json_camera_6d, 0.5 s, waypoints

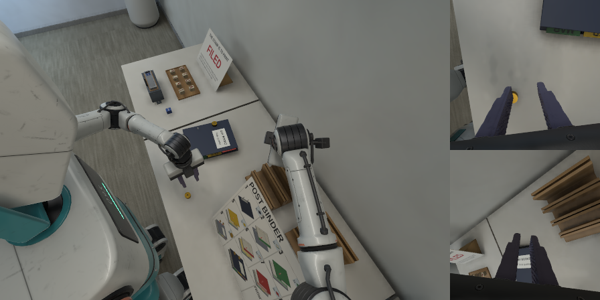R 162 -27 720, 10 -3 99, -21 98 5, 18. L -138 122 892, 1 52 85, 86 -44 25, 45. Base. Camera 887, -1 -51 -86
{"right": {"position": [0.162, -0.027, 0.720], "rotation": [0.972, 0.216, -0.093, -0.212, 0.976, 0.047], "gripper": 0.018}, "left": {"position": [-0.138, 0.122, 0.892], "rotation": [-0.506, -0.734, 0.453, 0.863, -0.437, 0.255], "gripper": 0.045}, "base": [0.000, 0.000, 0.000]}

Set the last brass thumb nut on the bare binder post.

{"right": {"position": [0.162, -0.027, 0.720], "rotation": [0.972, 0.216, -0.093, -0.212, 0.976, 0.047], "gripper": 0.018}, "left": {"position": [-0.151, 0.169, 0.896], "rotation": [-0.510, -0.734, 0.449, 0.860, -0.442, 0.254], "gripper": 0.048}, "base": [0.000, 0.000, 0.000]}
